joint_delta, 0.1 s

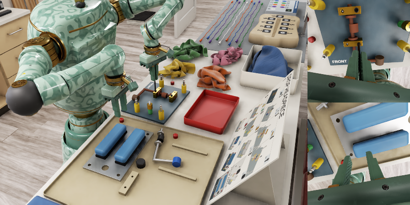R joints 108 58 -91 135 -121 109 45, 382 -215 131, 1 1 -100, -6 -100 -1, 30. L joints 120 24 -107 124 -107 88 -130, 379 65 114, -1 1 -100, -36 -93 -1, 4. Torso joints 241. Base. Camera 881 -894 737, -39 72 -57, 90 44 -6

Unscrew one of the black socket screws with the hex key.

L500499500498501500493496 B500500500
